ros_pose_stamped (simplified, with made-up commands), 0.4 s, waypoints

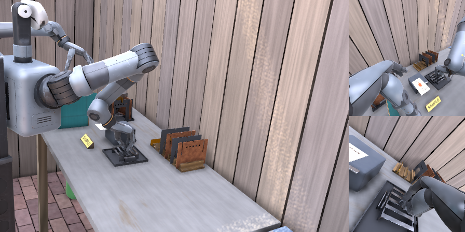R 418 -181 52, 12 -8 -99, 87 -47 15, 0, tips 17 41 123, 24 54 125, 6 57 124, -13 50 121. L 419 164 331, -21 -41 -89, -86 51 -4, 96, tips 17 13 122, 29 -106 123, 6 -107 125, -18 -107 121. Camera -645 -1295 751, 74 59 -33, 65 -75 10
right_pose: {position: {x: 0.4183, y: -0.1806, z: 0.0515}, orientation: {x: 0.855, y: 0.513, z: 0.032, w: 0.067}}
right_gripper: {position: 0.0000}
right_thumb: {thumb_x: 0.0170, thumb_y: 0.0408, thumb_z: 0.1226}
right_index: {index_x: 0.0241, index_y: 0.0540, index_z: 0.1250}
right_middle: {middle_x: 0.0056, middle_y: 0.0573, middle_z: 0.1241}
right_ring: {ring_x: -0.0129, ring_y: 0.0504, ring_z: 0.1213}
left_pose: {position: {x: 0.4186, y: 0.1644, z: 0.3312}, orientation: {x: 0.475, y: -0.847, z: 0.133, w: 0.199}}
left_gripper: {position: 0.0960}
left_thumb: {thumb_x: 0.0169, thumb_y: 0.0126, thumb_z: 0.1220}
left_index: {index_x: 0.0291, index_y: -0.1060, index_z: 0.1235}
left_middle: {middle_x: 0.0056, middle_y: -0.1069, middle_z: 0.1246}
left_ring: {ring_x: -0.0180, ring_y: -0.1070, ring_z: 0.1210}

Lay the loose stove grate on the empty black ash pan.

right_pose: {position: {x: 0.4183, y: -0.1804, z: 0.0522}, orientation: {x: 0.855, y: 0.512, z: 0.032, w: 0.067}}
right_gripper: {position: 0.0037}
right_thumb: {thumb_x: 0.0171, thumb_y: 0.0380, thumb_z: 0.1230}
right_index: {index_x: 0.0242, index_y: 0.0574, index_z: 0.1255}
right_middle: {middle_x: 0.0056, middle_y: 0.0604, middle_z: 0.1245}
right_ring: {ring_x: -0.0129, ring_y: 0.0539, ring_z: 0.1213}
left_pose: {position: {x: 0.4184, y: 0.1646, z: 0.3313}, orientation: {x: 0.474, y: -0.847, z: 0.133, w: 0.199}}
